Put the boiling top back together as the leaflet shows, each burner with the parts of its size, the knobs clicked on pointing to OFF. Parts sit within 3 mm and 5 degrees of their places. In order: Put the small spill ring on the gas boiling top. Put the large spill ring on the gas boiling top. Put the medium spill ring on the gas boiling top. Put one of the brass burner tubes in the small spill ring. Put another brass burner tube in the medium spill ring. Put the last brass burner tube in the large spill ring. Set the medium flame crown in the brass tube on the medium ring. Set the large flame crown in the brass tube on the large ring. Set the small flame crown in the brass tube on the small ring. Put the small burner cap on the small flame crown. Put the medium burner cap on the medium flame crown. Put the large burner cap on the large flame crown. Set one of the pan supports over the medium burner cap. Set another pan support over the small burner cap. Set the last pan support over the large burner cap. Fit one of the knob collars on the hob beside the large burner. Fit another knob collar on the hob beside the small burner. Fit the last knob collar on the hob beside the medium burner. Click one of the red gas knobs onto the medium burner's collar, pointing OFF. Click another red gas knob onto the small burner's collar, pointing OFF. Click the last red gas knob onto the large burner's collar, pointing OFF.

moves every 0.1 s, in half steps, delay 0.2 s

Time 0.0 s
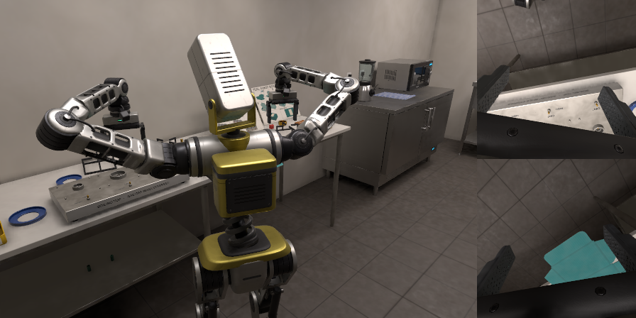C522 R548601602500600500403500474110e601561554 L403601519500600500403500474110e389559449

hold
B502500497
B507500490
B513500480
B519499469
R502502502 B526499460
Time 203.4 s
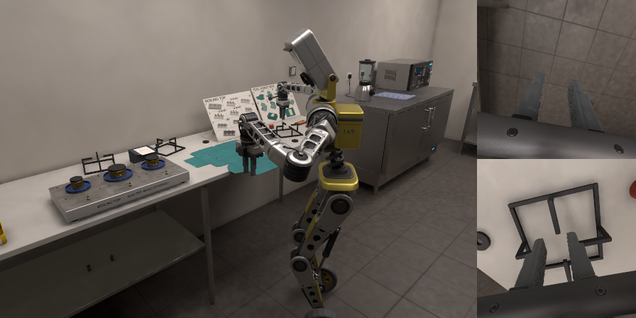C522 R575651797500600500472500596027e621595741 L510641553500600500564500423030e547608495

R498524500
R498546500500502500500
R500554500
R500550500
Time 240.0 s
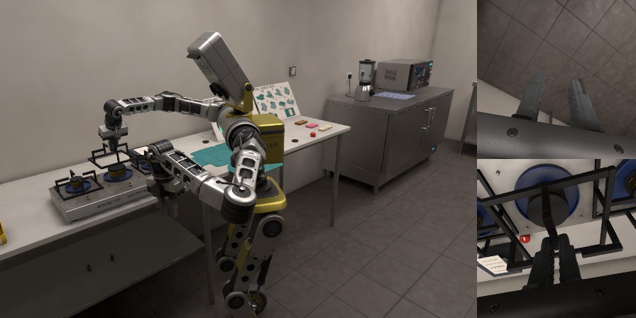C522 R361627605475592531422500437008e423584645 L439641481500600500586500448030e490608438

B500500466
R500494496 L502498498 B500500477
B500500488
R500496496 L502500496
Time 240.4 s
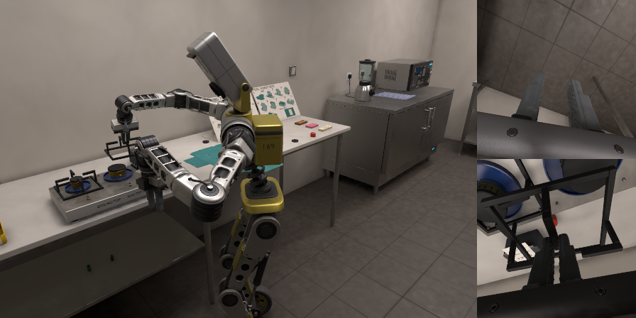C522 R367627624479592534415500448008e432584654 L429641490500600500578500438030e476608441

hold
hold
hold
R496496476502496502500
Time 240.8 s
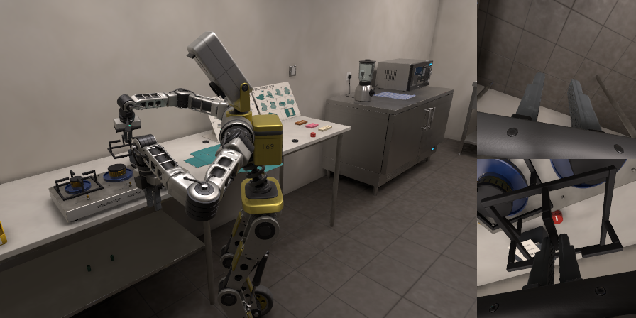C522 R368627625479591535414500449008e432584654 L429641491500600500578500437030e476608441

R490496448502492502500
R484496422502486500500
R483498412502484500500
R485502416500486502500
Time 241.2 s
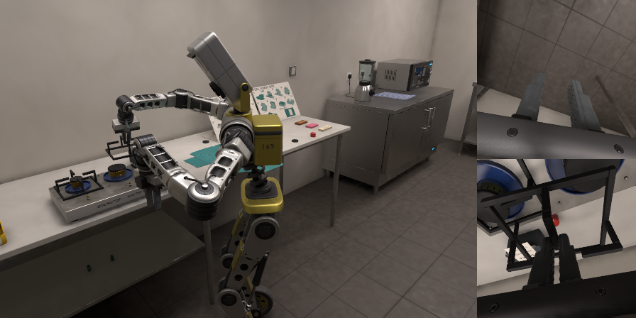C522 R367627619478591534416500446008e431584650 L429641491500600500578500437030e476608441

R486504430500488502500
R490508452502492502500
R496510472502494502500
R498506488
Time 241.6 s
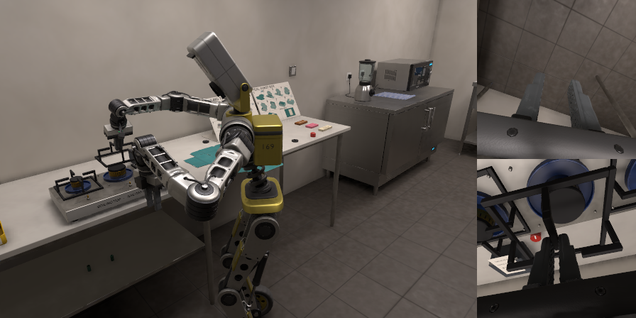C522 R363629600475592531423500437008e426584635 L429641491500600500578500437030e476608441

hold
hold
hold
R502520504
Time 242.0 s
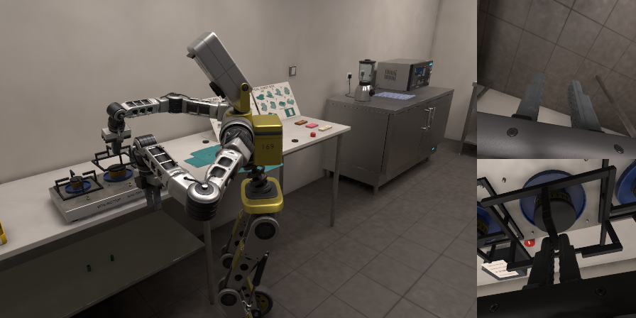C522 R362630598474591531424500435008e426585634 L429641491500600500578500437030e476608441

R502544508502502502500
R502558506
R500558500
R502546500
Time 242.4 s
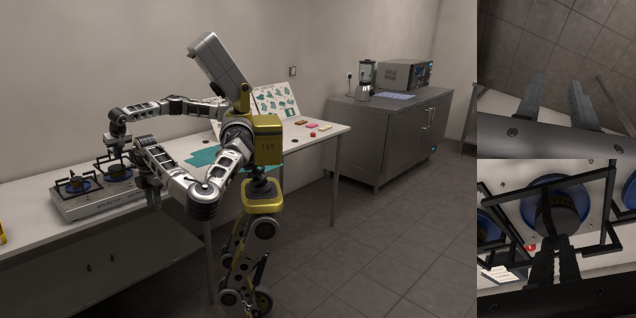C522 R362639599474591531423500436008e425589635 L428641491500600500578500437030e476608441

R502530500
R500520500
R500516500
R502508498
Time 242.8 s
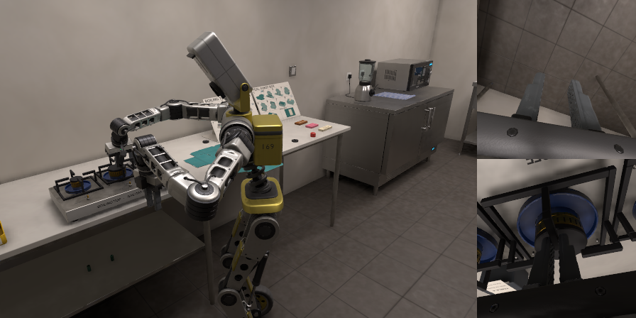C522 R362648599474591531423500436008e425593635 L429641491500600500578500437030e476608441

hold
R502498500500500500500
hold
R500500500498500498511
hold
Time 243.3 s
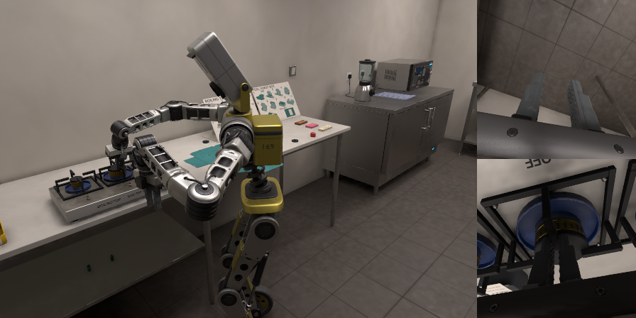C522 R362649599474591532423500436008e425594635 L429641491500600500578500437030e476608441

hold
hold
R500498500
R502482504
R506464512500502500500
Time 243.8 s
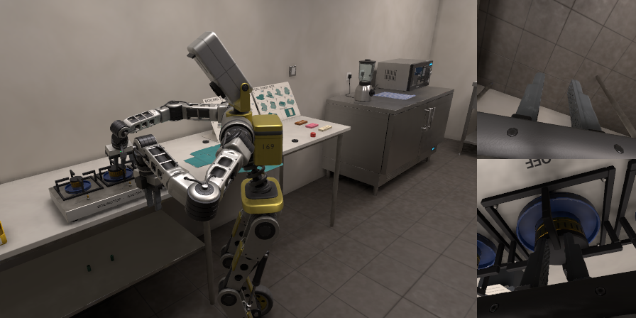C522 R362649599474592531423500436019e425594635 L429641491500600500578500437030e476608441

R520464542500508500500
R534474572500512500500
R543486590500514500500
R545494594500516500540
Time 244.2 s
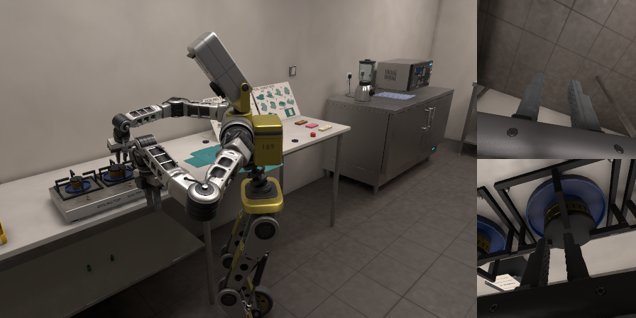C522 R366643605475591532421500439019e426591640 L429641491500600500578500437030e476608441

R547500596500516500540
R547500596500516500540
R547500596500516498540
R545500596500516498540
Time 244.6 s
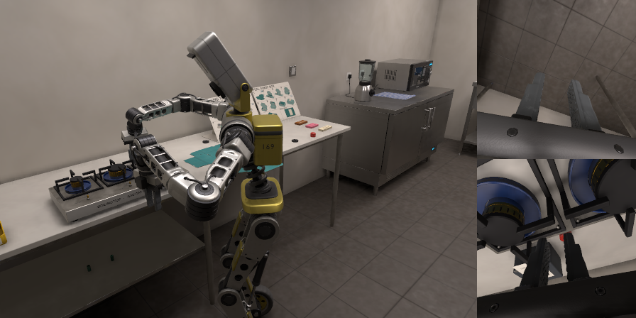C522 R376642626478591534414499448019e434590659 L429641491500600500578500437030e476608441

R545500596500518498520
R547502596500518500500
R547504596502516500500
R545508594502516498500
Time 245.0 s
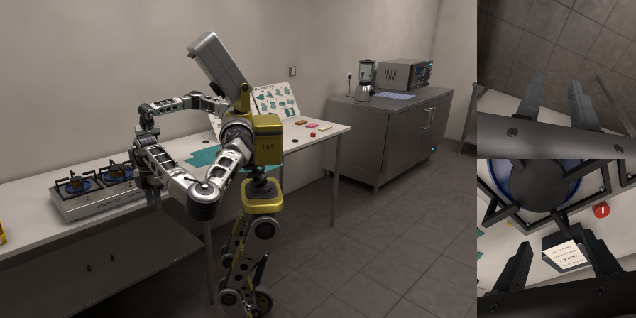C522 R387642650484592537408499461062e450591678 L429641491500600500578500437030e476608441

R545514594500516498500
R545518594500516500500
R545518594500516500500
R547518594500516500500
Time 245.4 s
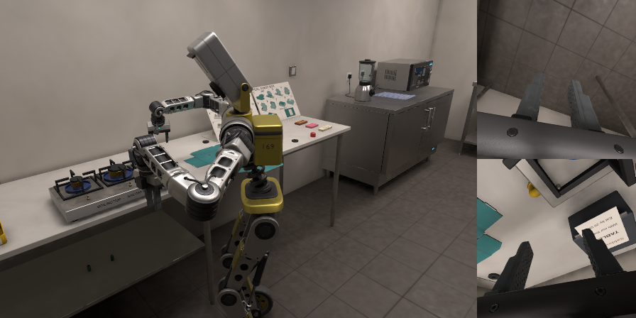C522 R398644672489592539404500473062e465593688 L429641491500600500578500437030e476608441

R545520594500516500500
R545518594500514500500
R545518594502514500500
R547518594502516498500
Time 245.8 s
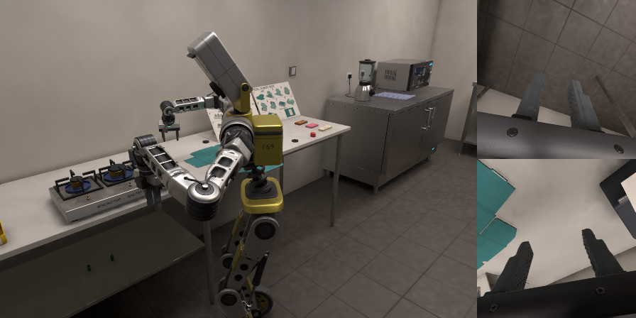C522 R408649693493592539401499484062e480596694 L429641491500600500578500437030e476608441

R545518592500516498500
R545518594500516500500
R547520594500516500500
R545518592500516500500
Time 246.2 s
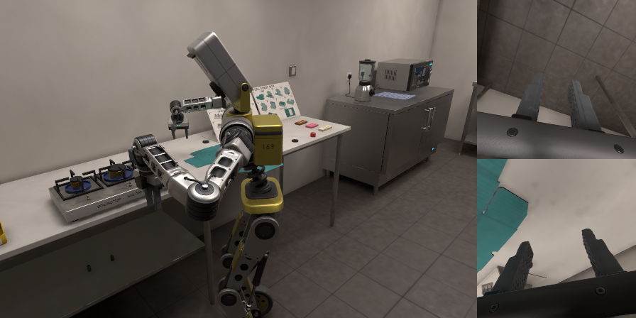C522 R418653714499592540400500496062e491597696 L429641491500600500578500437030e476608441

R545518592502516500500
R545518592502516500500
R547520594500516500500
R545518594500514502500
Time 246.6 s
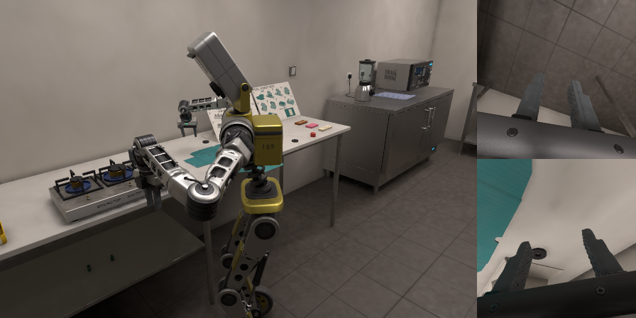C522 R428657735504592540400500509062e496597696 L429641491500600500578500437030e476608441

R545520592500514500500
R543522588500516500500
R538526578502514500500
R532528562502510500500
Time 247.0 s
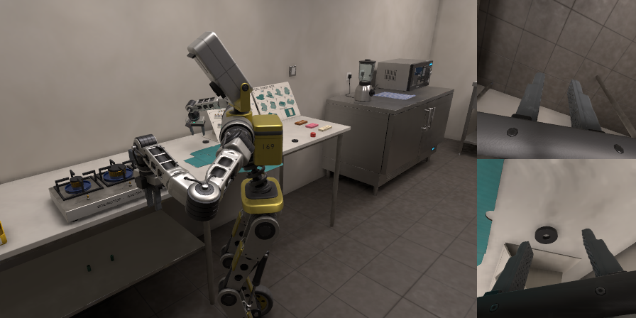C522 R439662755508592539402500521062e494597696 L429641491500600500578500437030e476608441

R518528538500506500500
R508524520
R502514508
hold
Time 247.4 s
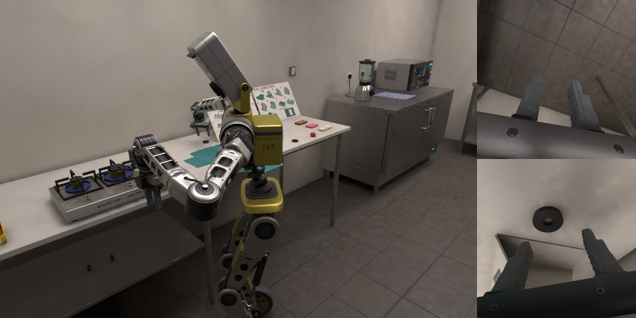C522 R443668765511592538403500526062e488599695 L429641491500600500578500437030e476608441

hold
hold
hold
R498502498
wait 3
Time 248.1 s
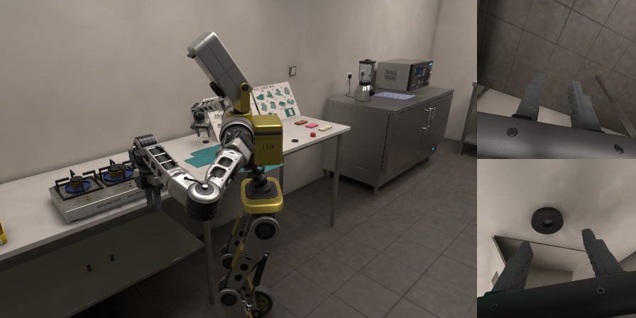C522 R443669765510592539403500526062e487599695 L429641491500600500578500437030e476608441

R504512500500506500500
R510524500500512500500
R512530500500512500500
R510530498500510500500
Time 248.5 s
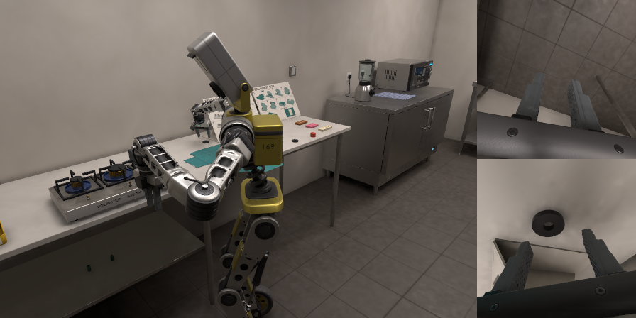C522 R444670765512592538404500529062e487600695 L429641491500600500578500437030e476608441

R506524500
R502520500
hold
hold
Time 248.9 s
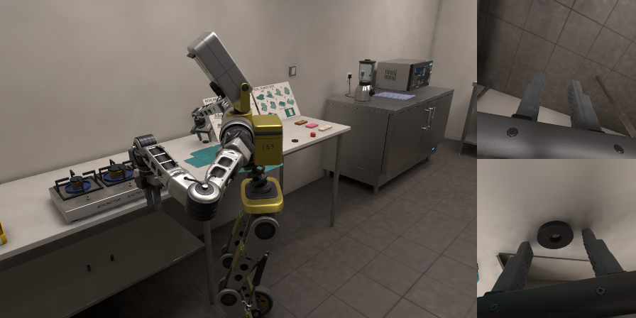C522 R446677765514592537406500535062e484602695 L429641491500600500578500437030e476608441

R500500500
R500500500500500500460
R500500500500500500460
R500500500500500500460
R500500500500500500490
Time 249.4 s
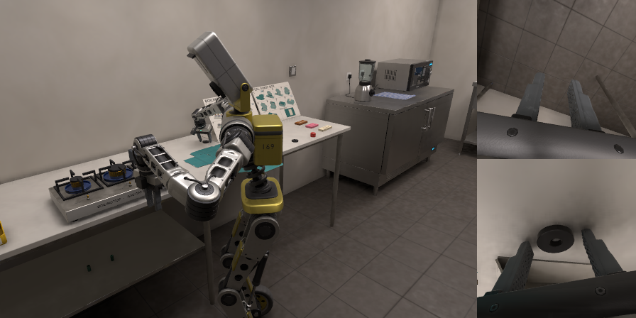C522 R446677765514592538406500534042e484602695 L429641491500600500578500437030e476608441

R500500500500500500490
R500500500500500500490
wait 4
R496482488500496500500
R490466474500492500500
R480460448500486500500
R470462424500478500500
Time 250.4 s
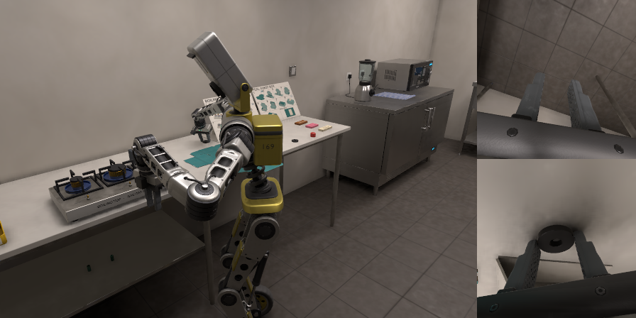C522 R445676764514592538406500533042e486601695 L429641491500600500578500437030e476608441

R465466412500472500500
R463470406500472500500
R463472404500472500500
R463474404498472500500
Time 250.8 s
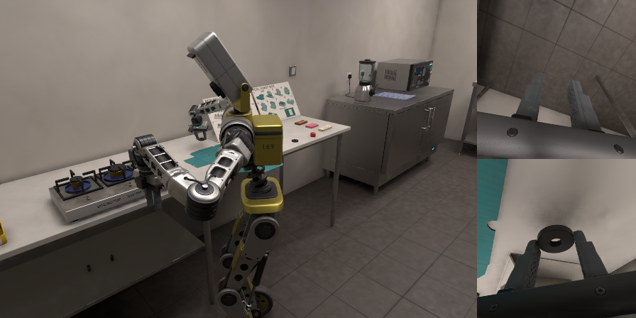C522 R439667749507591540402500518042e498597696 L429641491500600500578500437030e476608441

R463474404498472500500
R465474404498470500500
R463474404500470498500
R463474404500472498500
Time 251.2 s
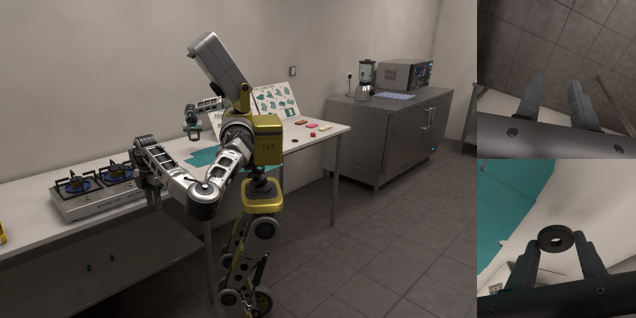C522 R431661728498591541400500496042e502595696 L429641491500600500578500437030e476608441

R463474404498472500500
R465474404498472500500
R463472404500470500500
R463472404500470500500
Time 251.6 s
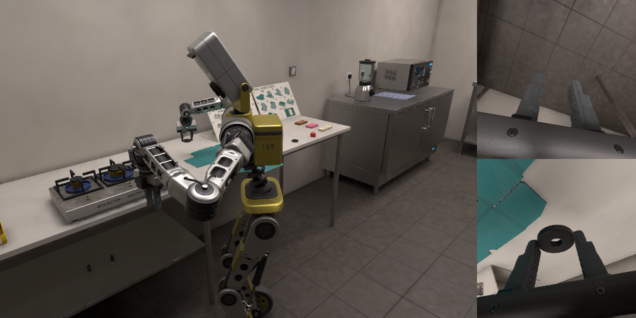C522 R423655706489591539403500474042e500595696 L429641491500600500578500437030e476608441

R463474404498472500500
R463474404498472500500
R465472402500472500500e438498492 Le500502500
R465472404500472500500
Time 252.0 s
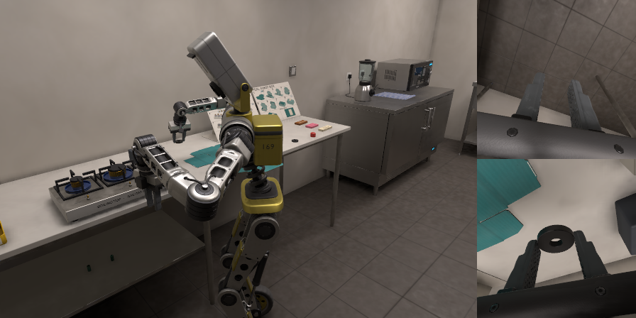C522 R414648682480592535413500451042e488597695 L429641491500600500578500437030e476608441

R465474408500472500500
R469482410500472498500
R467490410500472500500
R465496406498472500500
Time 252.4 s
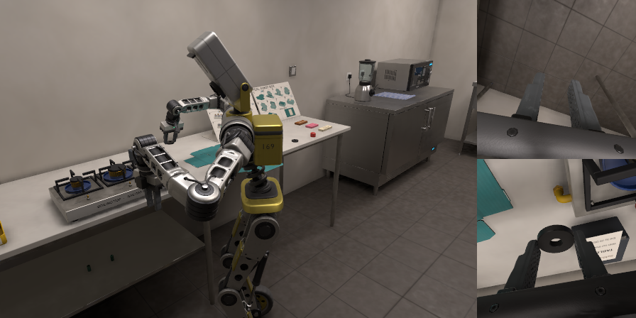C522 R406642661473591530426500433042e473596692 L429641491500600500578500437030e476608441

R463500402498472500500e426496464
R463500400500472500500e426496458
R465500398500470500500e428500452
R465500398500470500500e432500448
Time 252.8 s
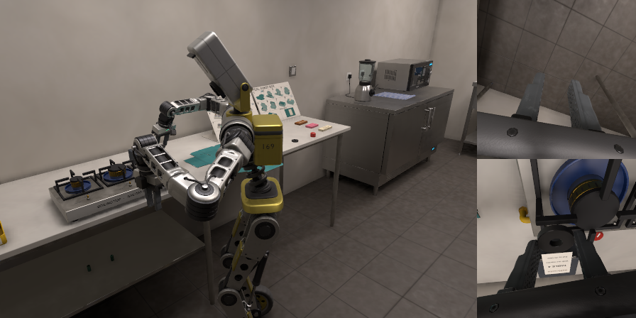C522 R399641639468592523442500419042e456596683 L429641491500600500578500437030e476608441

R465500398500470502500e436500444
R465502398498470502500e440500440
R463502398498470500500e444500438
R465502400500470500500e450498434
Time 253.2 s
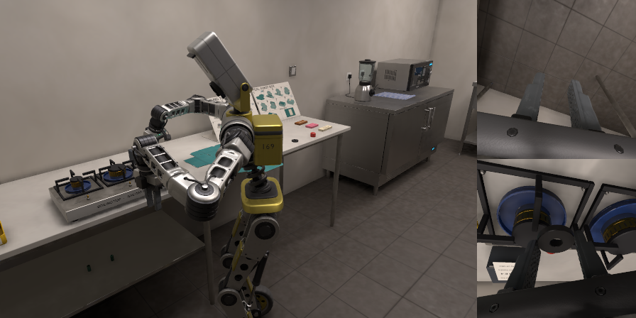C522 R391641617463592516462501407042e442596670 L429641491500600500578500437030e476608441

R465502400500470502500
R467504402498470502500
R471508412498474500500
R474510426500478500500
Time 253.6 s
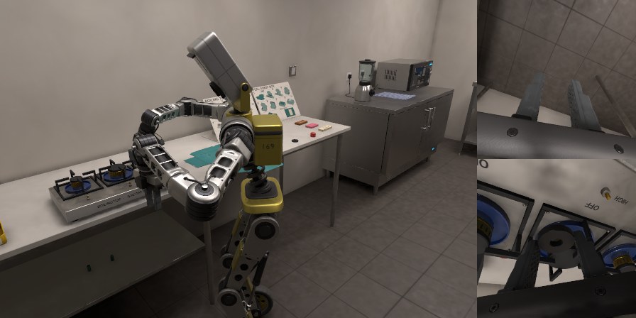C522 R383642594460592507484500401042e432596655 L429641491500600500578500437030e476608441

R482512450500484500500
R490516472500492500500
R496510490
hold
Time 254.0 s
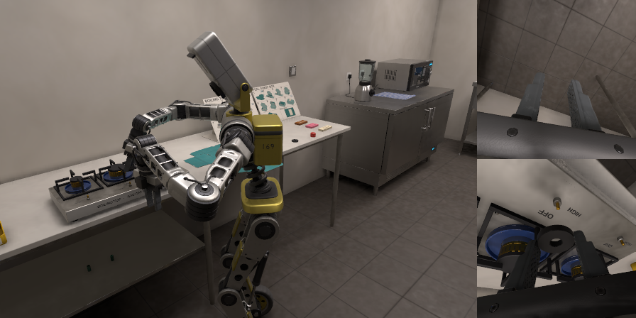C522 R378644580460592501498500400042e428597646 L429641491500600500578500437030e476608441

R500500500
hold
R500504500
R502522500
R502542500
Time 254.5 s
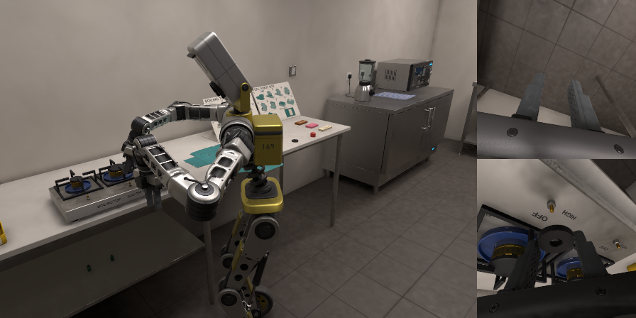C522 R378645579460592501499500400042e428598645 L429641491500600500578500437030e476608441

R502548502
R502544502
R500534500
R500524500
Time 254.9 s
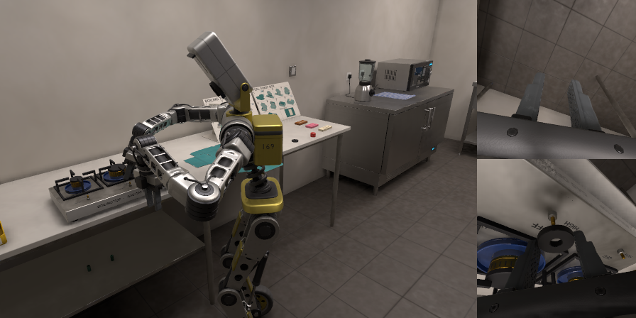C522 R378654579460592501499500400042e428602645 L429641491500600500578500437030e476608441

R500520500500498500500
R500520500
R500520500
R500518500
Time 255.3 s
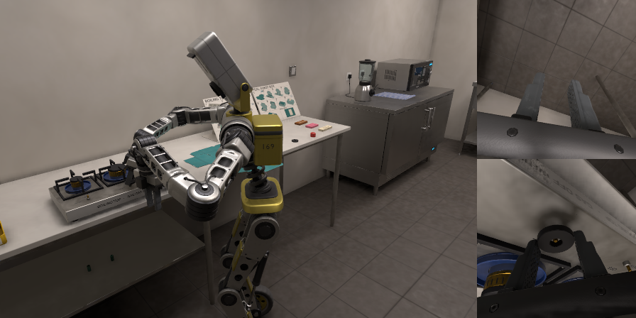C522 R378659579460592500500500400042e428604645 L429641491500600500578500437030e476608441

R500510500
hold
hold
R500502500500500500516
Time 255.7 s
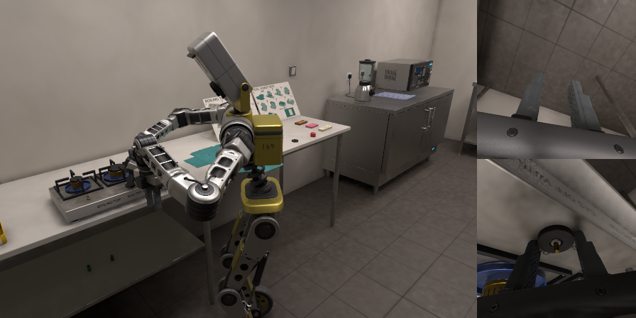C522 R378662579460592500500500400042e428606645 L429641491500600500578500437030e476608441

hold
hold
hold
R500488502
R502466502
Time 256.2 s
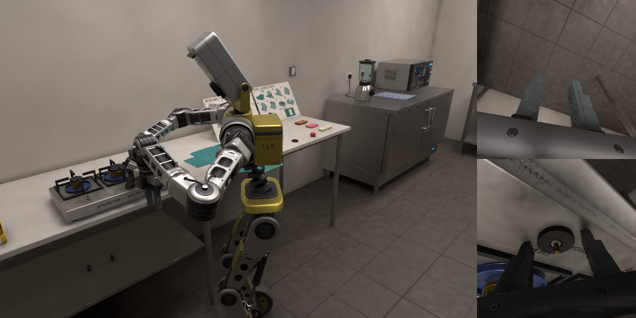C522 R378663579460592500500500400058e428606645 L429641491500600500578500437030e476608441

R510450518500504500500
R526450542500510498500
R538456564500516494500
R546460580498518492500
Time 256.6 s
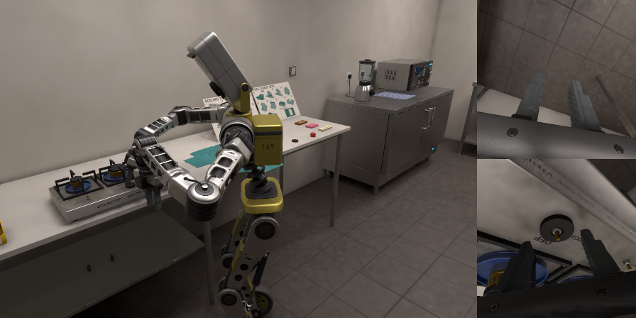C522 R380655582460592501498500400058e429601650 L429641491500600500578500437030e476608441

R551464588498520494500
R553468590500520494500
R553472590500520492500
R553480590500522492500
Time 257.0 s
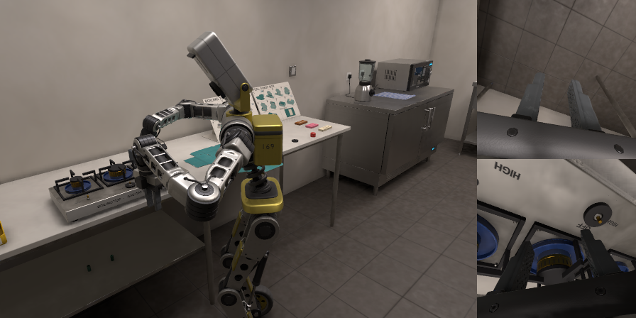C522 R389647597464593505486499401058e436598662 L429641491500600500578500437030e476608441

R555488592498522492500
R557494594498522492500
R555498594498522492500
R555500594498522492500
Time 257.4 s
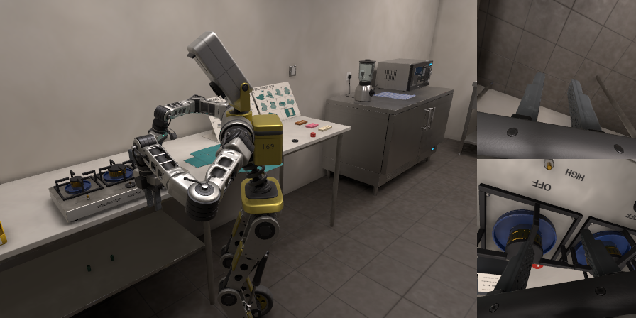C522 R402642620471595509468499405058e453596681 L429641491500600500578500437030e476608441

R555502592498522492500
R555502592498522492500
R555500592498520494500
R555500592496520494500
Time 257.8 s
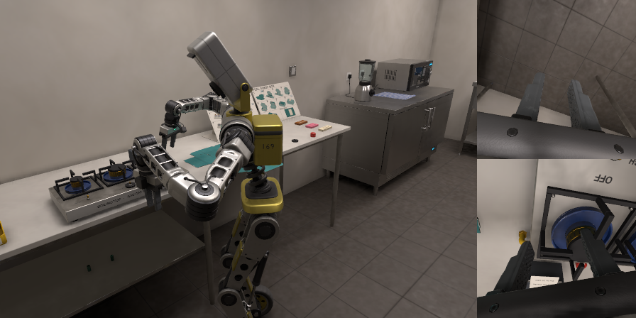C522 R414642641477597512453500412058e474596692 L429641491500600500578500437030e476608441

R555500592496522494500
R555500592496522494500
R555500590496522494500
R555500590498522494500e586500497
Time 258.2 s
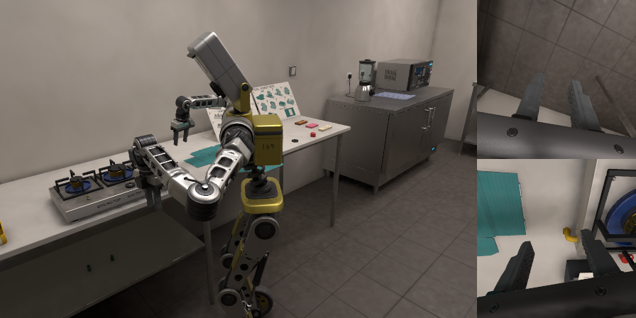C522 R425642659483598512441499419058e492595696 L429641491500600500578500437030e476608441

R555500592496520494500e578504488
R553500592496520494500e572504486
R555500590496522494500
R555498590496522494500
